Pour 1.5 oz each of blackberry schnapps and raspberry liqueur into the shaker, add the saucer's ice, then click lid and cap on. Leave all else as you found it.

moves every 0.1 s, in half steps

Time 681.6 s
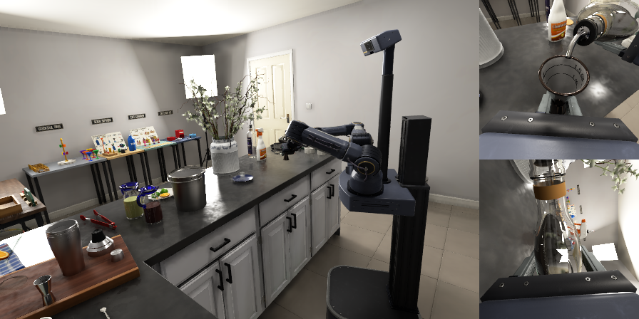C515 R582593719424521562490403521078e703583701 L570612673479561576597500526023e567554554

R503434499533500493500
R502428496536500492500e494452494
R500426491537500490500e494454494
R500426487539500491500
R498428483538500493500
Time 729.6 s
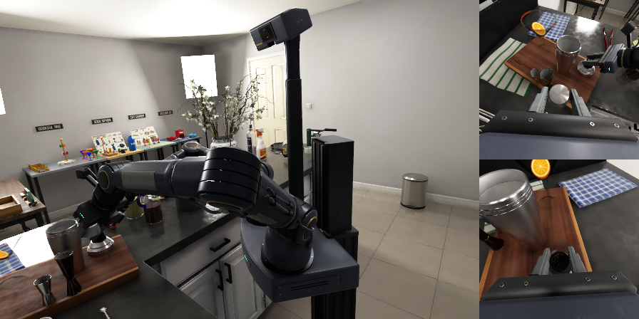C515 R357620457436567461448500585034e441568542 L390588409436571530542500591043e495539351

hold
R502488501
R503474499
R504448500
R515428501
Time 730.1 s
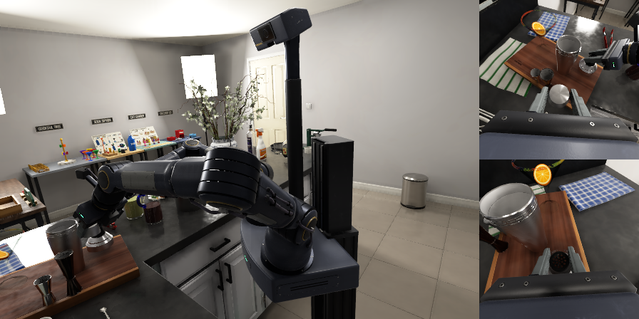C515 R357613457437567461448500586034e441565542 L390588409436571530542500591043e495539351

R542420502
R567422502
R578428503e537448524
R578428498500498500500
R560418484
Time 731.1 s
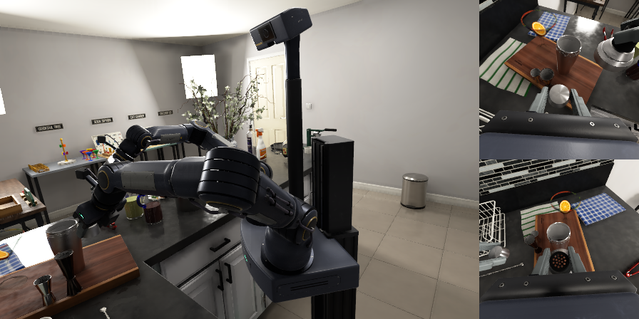C515 R374573447437567460446500584034e451544538 L390588409436571530542500591043e495539351

R495482493
hold
hold
hold
hold
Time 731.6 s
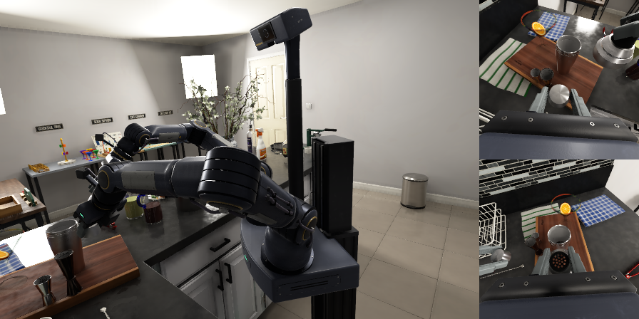C515 R374572447437567460447500585034e450543537 L390588409436571530542500591043e495539351

hold
hold
R492498494498500504500
R479496484494500508500
R457496470489500517500e475526482
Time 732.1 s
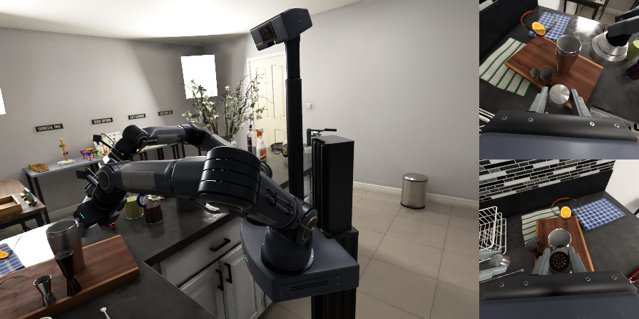C515 R370572444434563458447500585034e449544536 L390588409436571530542500591043e495539351

R439494461485500524500
R432496457485500524500
R434496458485500524500
R452502467489500517500
R475510482
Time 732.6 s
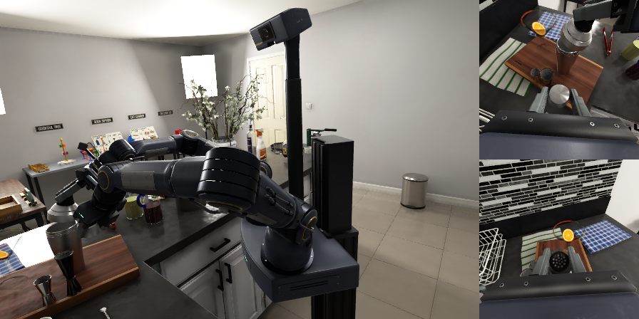C515 R353572434425545452447500585034e442552527 L390588409436571530542500591043e495539351

R489512494
R498514499
R502516501 L502498501
R502516501
R498508499
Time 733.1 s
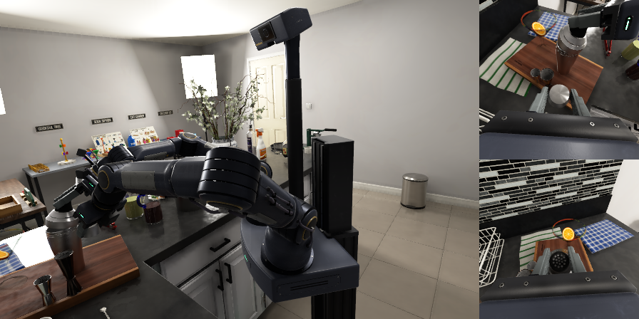C515 R352577433425545452447500585034e440555526 L390588409436571530542500591043e495539351

R496502495
R494498494
R491498495
R491500495503500495500
R491504495508500489500
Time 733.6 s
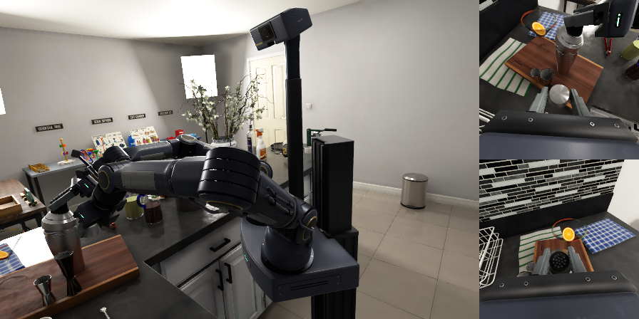C515 R350577432425547453447500585034e439556523 L390588409436571530542500591043e495539351

R491506495510500485500
R494508494510500485500
R492510494512500482500
R490514493514500478500
R494510494510500485500
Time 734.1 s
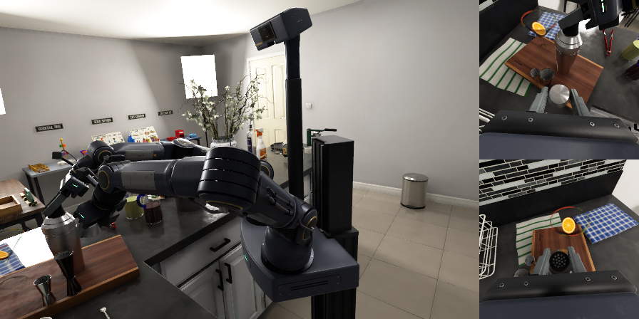C515 R347581429437566459446500584034e437558510 L390588409436571530542500591043e495539351

hold
hold
hold
hold
hold
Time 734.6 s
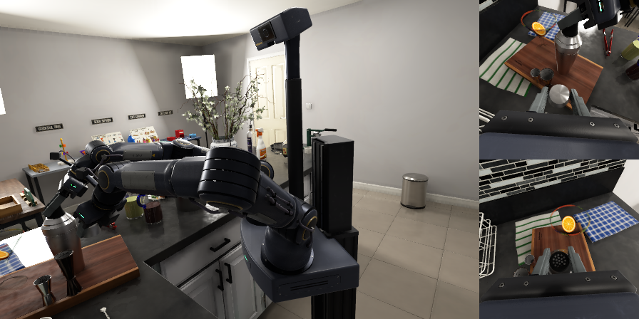C515 R346581429437567460446500584034e437558508 L390588409436571530542500591043e495539351

R502502501502500496500
R500504500504500493500
R500504500504500493500
R501504498503498495500
R503502499502492496500
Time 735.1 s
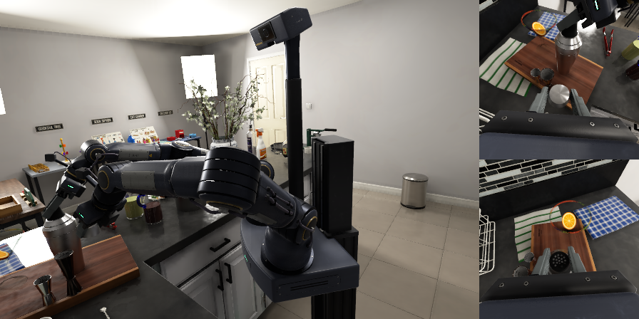C515 R346583429441571461445500584034e437559504 L390588409436571530542500591043e495539351

R505500498501486498500
R504500502500498500500
R501500507499514502500
R502500508499520502500
R503500506499520502500
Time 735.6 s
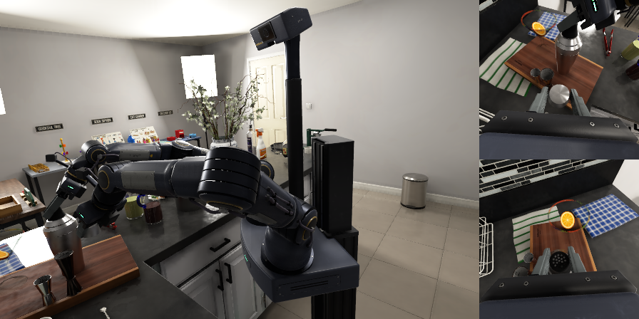C515 R346583430439571465451500587034e437559504 L390588409436571530542500591043e495539351

R504498505499506502500
R508496502498488504500
R510498503498480504500
R510498503498482504500
R507500504498494504500
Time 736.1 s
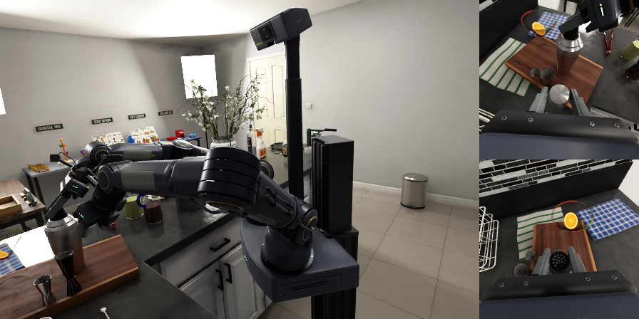C515 R348583430441569458443500582034e436559509 L390588409436571530542500591043e495539351

R503500506498508504500
R503500506498514504500
R503500506498514504500
R503502504499506502500
R502504501500496500500
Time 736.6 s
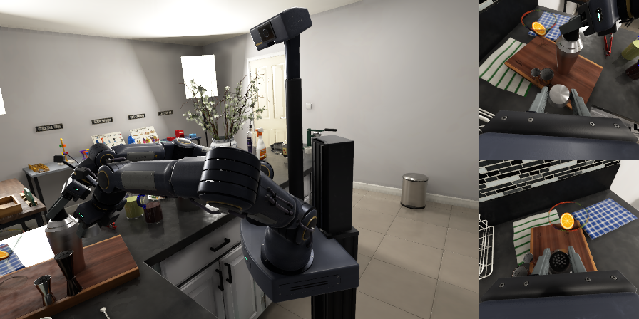C515 R348584430436566462449500586034e437558511 L390588409436571530542500591043e495539351

R500506500500492500500
R500506500500492500500
hold
hold
hold
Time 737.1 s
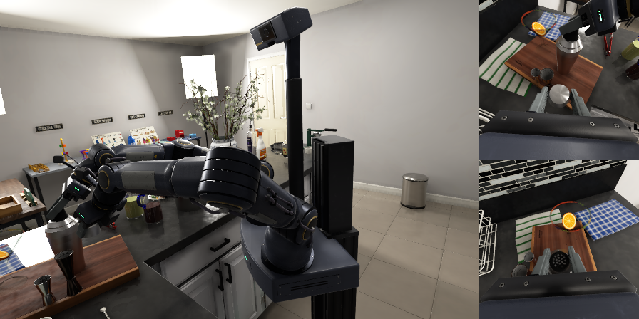C515 R348584430437566459446500584034e437559511 L390588409436571530542500591043e495539351

hold
R502512501
R502518501
R500528500
R500540500
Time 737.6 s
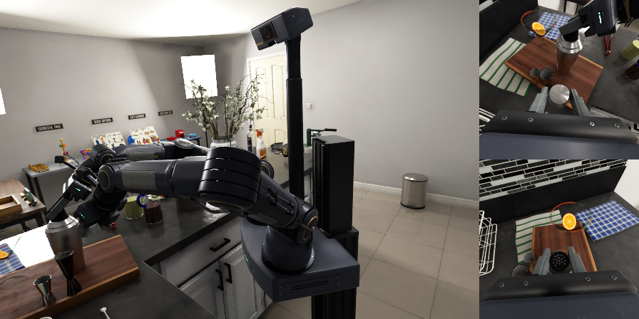C515 R348584430437565459446500584034e436559512 L390587409436571530542500591043e495539351

R500546500
R499548502
R499550502
hold
hold
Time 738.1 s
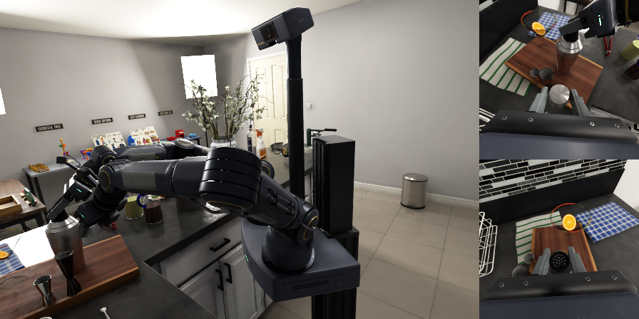C515 R348584430435564458446500584034e436560513 L391587409436571530542500591043e494539351

R500546500
R500540500
R499528502
R499516502
R500502500
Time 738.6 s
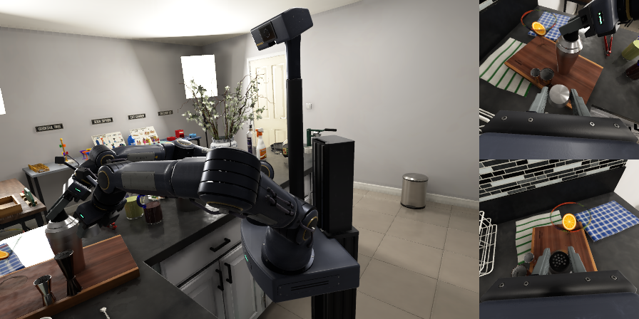C515 R348584430436565458446500584034e436560512 L390588409436571530542500591043e494539351

R502490501
R504484502
R506482501
R506486501
hold
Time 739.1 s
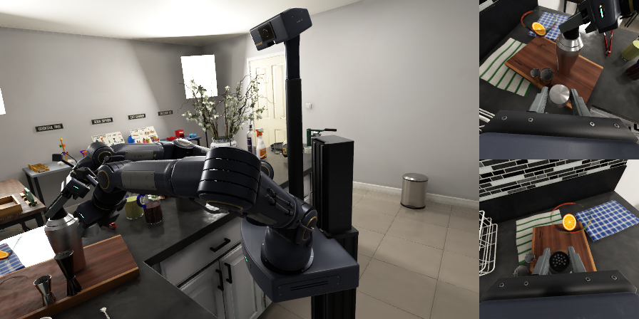C515 R348582430438567459445500584034e437559511 L390587409436571530542500591043e495539351

hold
hold
R504500502
R504504502
R504506502
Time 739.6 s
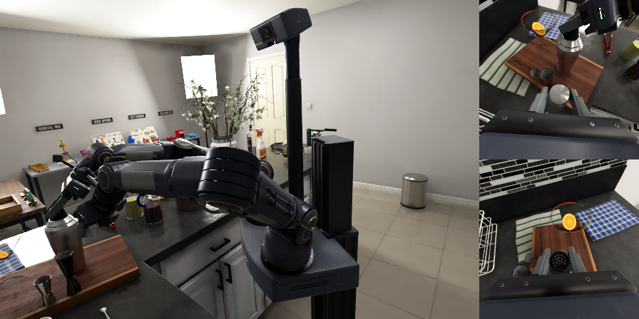C515 R348584430438566459446500584034e437559511 L390587409436571530542500591043e495539351

R504506502500500500531
hold
hold
hold
hold
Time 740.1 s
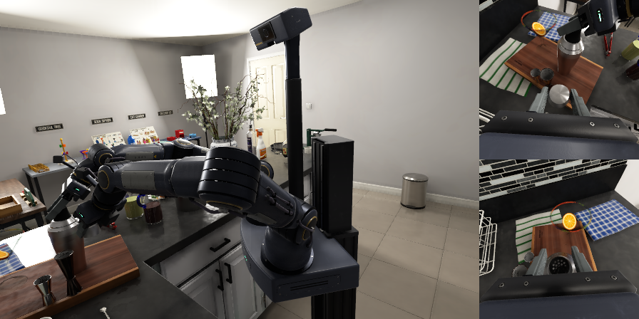C515 R348584430437566459446500584056e437559511 L390587409436571530542500591043e495539351

hold
hold
hold
hold
hold
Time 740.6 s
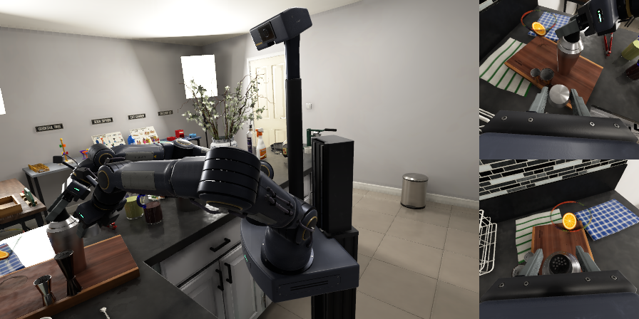C515 R348584430438567459445500584065e437559511 L390588409436571530542500591043e495539351

hold
R503500504
hold
hold
hold
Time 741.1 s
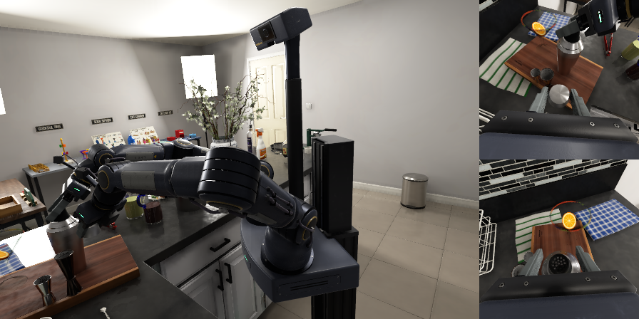C515 R348584430438567459446500584065e437559511 L390588409436571530542500591043e495539351

R508488506
R517472511
R528450519500498500500
R540436531500498500509
R552444552499496502500
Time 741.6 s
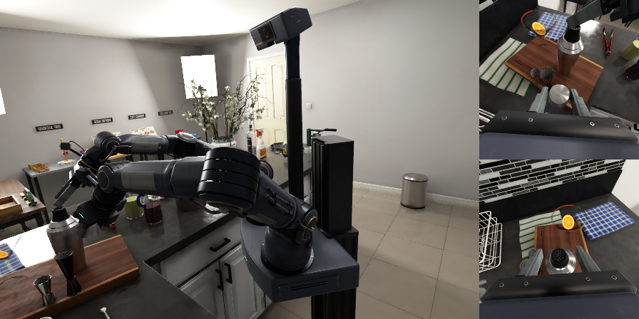C515 R353575434438566459445500583065e439553517 L390588409436571530542500591043e495539351

R559464572497494505521 L501496503
R561488586496492507500 L492488514499494502500
R563504590494490506512e545498619 L480478530499488502500
R562510592494490506500 L464464551500482500500
R559510590494492506509 L452452565500476500500
